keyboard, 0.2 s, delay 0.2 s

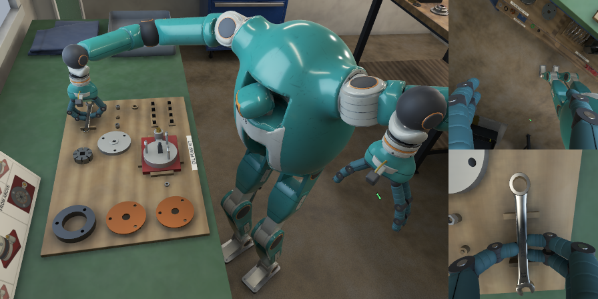R -409 794 938, -2 100 -2, -98 -2 -20, 8, tips 0 -14 128, 12 11 130, -12 11 130. L 341 557 451, -1 100 -1, -66 0 75, 126, tips 0 75 145, 12 -74 147, -12 -74 147. Base. Camera 822, 5 69 72, 100 -7 0

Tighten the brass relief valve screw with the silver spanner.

R> f5 s1 x8
